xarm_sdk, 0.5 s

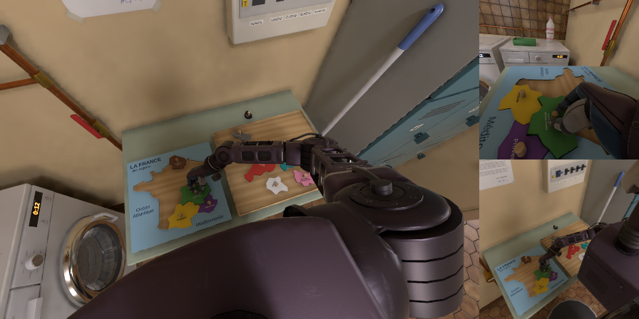R 345 61 914, -46 31 -83, 55 83 0, 2, tips 13 29 104, 13 49 105, 6 38 53, -9 36 47, -18 35 42. Camera 110 -23 1545, 43 -15 -89, -34 -94 0
arm.set_servo_cartesian([345.4, 60.7, 914.3, 179.9, -33.7, 146.6])
arm.set_gripper_position(17)
arm.move_thumb(12.8, 29.4, 104.1)
arm.move_index(13.2, 49.4, 105.1)
arm.move_middle(5.6, 37.8, 53.1)
arm.move_ring(-8.8, 35.7, 46.6)
arm.move_little(-18.4, 35.0, 42.3)

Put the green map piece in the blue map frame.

arm.set_servo_cartesian([344.8, 60.0, 909.9, 179.9, -33.7, 146.5])
arm.set_gripper_position(76)
arm.move_thumb(12.8, 24.8, 104.3)
arm.move_index(12.3, 54.0, 105.4)
arm.move_middle(5.6, 37.9, 53.0)
arm.move_ring(-8.5, 35.5, 46.8)
arm.move_little(-18.0, 34.5, 42.7)
